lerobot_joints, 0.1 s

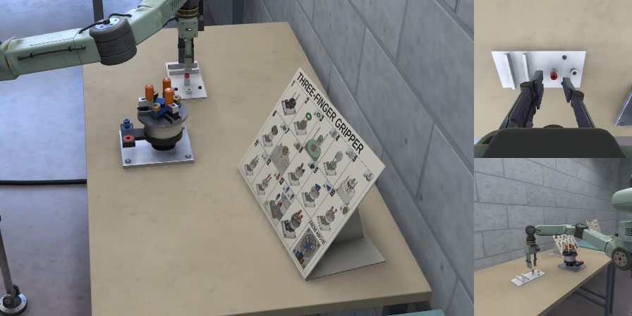R joints 10 105 -90 84 -75 92 -120, 702 314 84, -1 0 -100, 25 -97 0, 36. Torso joints 618. Base. Camera 983 -1629 1139, -5 81 -58, 100 8 3
{"j1.pos": 9.6, "j2.pos": 104.8, "j3.pos": -89.7, "j4.pos": 83.9, "j5.pos": -74.9, "j6.pos": 92.1, "j7.pos": -120.1, "grip.pos": 30, "t1.pos": 618.2, "forward.pos": 0.0, "left.pos": 0.0, "turn_left.pos": 0.0}

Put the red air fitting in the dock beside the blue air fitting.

{"j1.pos": 9.6, "j2.pos": 104.3, "j3.pos": -90.1, "j4.pos": 84.1, "j5.pos": -75.7, "j6.pos": 91.2, "j7.pos": -120.1, "grip.pos": 30, "t1.pos": 618.2, "forward.pos": 0.0, "left.pos": 0.0, "turn_left.pos": 0.0}
